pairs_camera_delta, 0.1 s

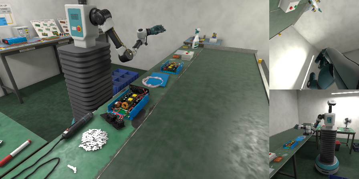R 278 -535 1415, 84 8 -54, 52 -45 73, 18, tips 17 23 106, 17 70 108, 6 43 75, -10 40 66, -21 39 60. Base. Camera 556, 0 -88 -48

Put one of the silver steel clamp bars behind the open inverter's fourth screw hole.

position x=+3 y=+34 z=+0 rotation rx=+5.9 ry=+0.9 rz=+6.8 grip=-1 thumb thumb_x=+0 thumb_y=+0 thumb_z=+0 index index_x=+0 index_y=+0 index_z=+0 middle middle_x=+0 middle_y=+0 middle_z=+0 ring ring_x=+0 ring_y=+0 ring_z=+0 little little_x=+0 little_y=+0 little_z=+0 | base forward=+0 left=+0 turn_left=+0.0
